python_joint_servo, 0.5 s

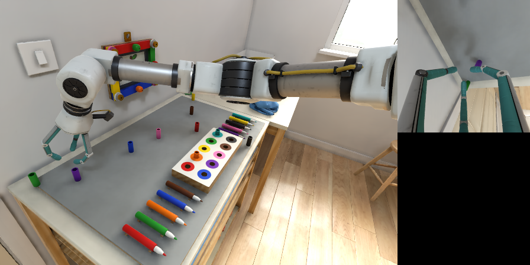R joints 69 22 -64 59 -127 69 86, 784 -85 92, 42 7 -90, -56 81 -20, 39, tips 0 -26 199, 22 13 199, -23 13 200. Torso joints 369. Base. Camera 240 153 529, 37 -75 -56, -86 -50 9
arm.servo_j([1.199, 0.381, -1.116, 1.030, -2.221, 1.212, 1.506])
arm.gripper.move(0.039)
arm.move_thumb(0.000, -0.026, 0.199)
arm.move_index(0.022, 0.013, 0.199)
arm.move_middle(-0.023, 0.013, 0.200)
torso.move(0.369)
base.move(0.000, 0.000, 0.000)

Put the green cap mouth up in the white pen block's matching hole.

arm.servo_j([1.250, 0.112, -1.123, 0.688, -2.318, 1.067, 1.501])
arm.move_thumb(0.000, -0.026, 0.200)
arm.move_index(0.022, 0.013, 0.200)
